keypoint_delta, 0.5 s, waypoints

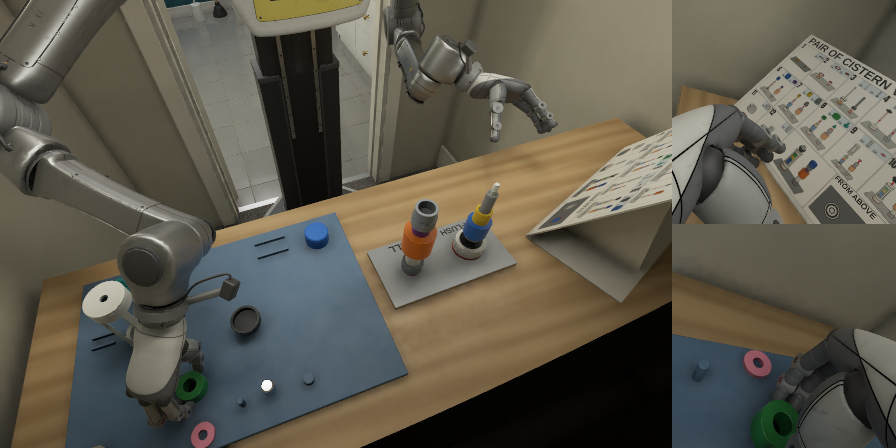R -245 570 129, -1 100 0, -23 0 -97, 38, tips 14 21 134, 26 74 135, 7 75 135, -11 44 71. L 375 467 602, 23 46 -86, -97 0 -26, 104, tips 9 10 133, 25 -112 135, 6 -113 135, -11 -113 131. Base. Camera 600, -3 79 61, 100 3 0

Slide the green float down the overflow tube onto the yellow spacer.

R509475504496500484505500517t501513498i499495499m500494498r500500494 L500500500500500500500500500i500500500m500500500 B500500500
